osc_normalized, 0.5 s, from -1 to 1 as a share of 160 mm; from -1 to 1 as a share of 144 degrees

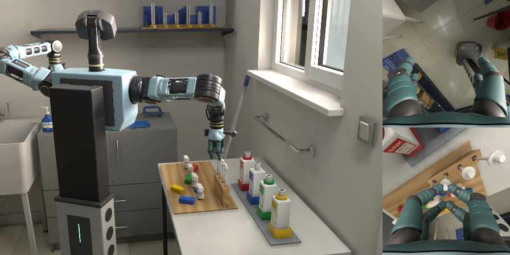R 250 -458 201, 0 0 -100, -100 3 0, 5, tips 19 -11 131, 19 10 131, -19 5 130, -19 -6 130. L 341 410 436, 0 0 -100, 0 -100 0, 112, tips 19 66 131, 19 -66 131, -19 -66 131, -19 66 131. Base. Camera -1424 -888 840, 91 30 -28, 31 -95 0

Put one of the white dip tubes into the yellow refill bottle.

[0.000, -0.002, 0.478, 0.000, 0.000, 0.000, 1.00, 0.000, 0.000, 0.000, 0.000, 0.000, 0.000, 0.000, 0.000, 0.000, 0.000, 0.000, 0.000, 0.001, -0.002, 0.000, 0.000, 0.000, 0.000, -1.00, 0.000, 0.000, 0.000, 0.000, 0.000, 0.000, 0.000, 0.000, 0.000, 0.000, 0.000, 0.000, 0.000, 0.000, 0.000]
